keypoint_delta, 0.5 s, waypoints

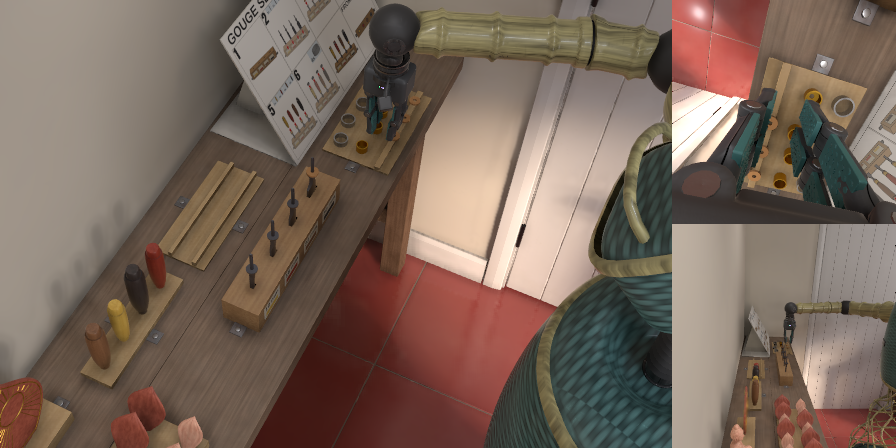R 135 1405 1241, 0 100 -1, -90 0 43, 27. Base. Camera 1497, 3 81 58, 100 -3 0

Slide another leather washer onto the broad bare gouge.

R530527529499500501499500501 B500500500
